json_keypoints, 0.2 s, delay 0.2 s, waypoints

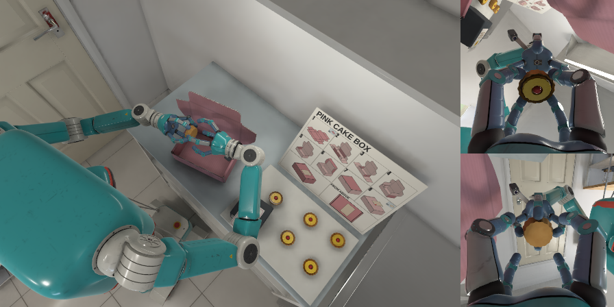R 429 -139 1083, -7 98 -18, -71 8 70, 84, tips 0 -49 123, 48 0 123, 0 48 123, -48 0 123. L 426 -109 1078, 8 -98 18, 100 8 -1, 46, tips 0 30 123, 31 0 122, 0 -30 122, -30 0 122. Base. Camera 115 -464 1886, 36 22 -91, 53 -85 0
{"right": {"points": [437.4, -257.0, 1105.0, 466.2, -143.4, 1047.3, 392.5, -135.1, 1119.5], "thumb": [0.0, -48.9, 123.1], "index": [48.2, 0.0, 122.8], "middle": [0.0, 48.0, 122.8], "ring": [-48.1, 0.0, 122.7]}, "left": {"points": [416.2, 9.0, 1057.0, 459.0, -106.0, 1078.2, 392.9, -111.4, 1078.6], "thumb": [0.0, 30.1, 122.5], "index": [30.7, 0.0, 122.1], "middle": [0.0, -29.6, 122.0], "ring": [-29.8, 0.0, 122.2]}, "base": [0.0, 0.0, 0.000]}

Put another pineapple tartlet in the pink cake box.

{"right": {"points": [439.0, -283.3, 1109.1, 467.7, -169.6, 1051.6, 394.3, -161.4, 1123.4], "index": [48.6, 0.0, 122.8], "middle": [0.0, 48.7, 122.6], "ring": [-47.8, 0.0, 122.6]}, "left": {"points": [416.1, 9.5, 1057.0, 451.7, -106.1, 1078.2, 400.0, -110.3, 1078.5], "thumb": [0.0, 23.9, 120.6], "index": [20.5, 0.0, 119.2], "middle": [0.0, -21.7, 120.0], "ring": [-20.5, 0.0, 119.5]}, "base": [-0.6, 0.0, -0.001]}
